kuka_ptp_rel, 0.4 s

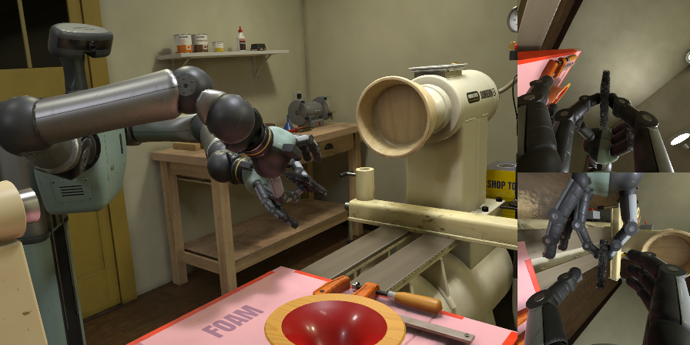R joints -23 106 29 81 -46 51 66, 601 -472 1126, 52 64 -57, 35 44 82, 68, tips 0 -44 145, 23 42 147, 0 42 147, -23 42 147. L joints 90 -19 -100 68 1 -39 -48, 605 -431 1101, 68 -73 -7, 45 34 82, 3, tips 0 12 146, 23 -79 145, 0 -8 146, -23 -79 145. Torso joints 661. Camera 498 -1399 1329, 3 98 -20, 100 -4 -7

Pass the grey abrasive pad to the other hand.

R: PTP_REL {A1 -0.17, A2 0.04, A3 0.07, A4 0.01, A5 0.17, A6 -0.03, A7 0.11}
R: GRIP(48.3)
R: SET_thumb({thumb_x 0.0, thumb_y 14.5, thumb_z 0.5})
R: SET_middle({middle_x 0.0, middle_y -10.0, middle_z 1.0})
L: GRIP(0.5)
